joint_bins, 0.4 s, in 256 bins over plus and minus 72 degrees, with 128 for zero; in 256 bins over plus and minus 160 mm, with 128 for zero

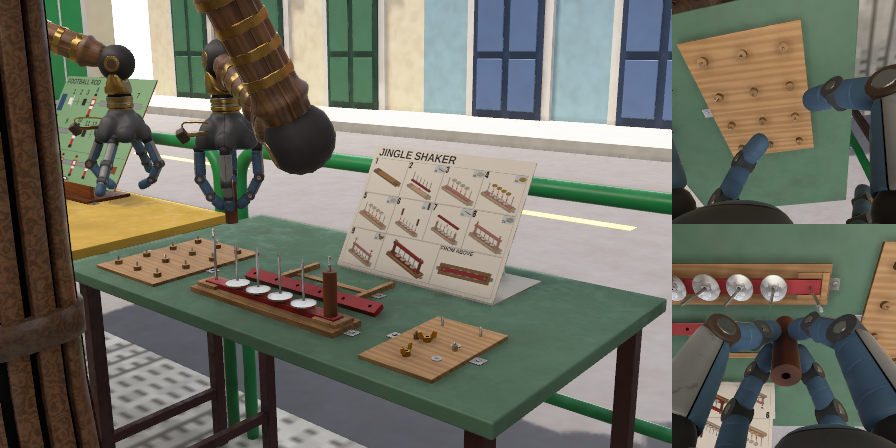R joints 33 26 -91 114 28 -111 24, 431 51 192, -1 -1 -100, 71 70 -1, 20, tips 0 -18 178, 19 0 179, 0 22 179, -20 0 178. L joints 85 78 -128 123 57 -67 -6, 423 413 181, 0 0 -100, -57 82 0, 55, tips 0 38 168, 146 0 157, 0 -37 168, -146 0 157. Torso joints 616. Base. Camera -557 -1135 520, 72 65 -24, 67 -74 -2

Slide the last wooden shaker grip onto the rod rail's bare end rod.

111 140 128 122 139 136 146 7 128 128 128 128 128 128 128 128 128 128 128 128 128 128 128 129 128 128 128 73 128 128 128 128 128 128 128 128 128 128 128 128 127 128 128 128
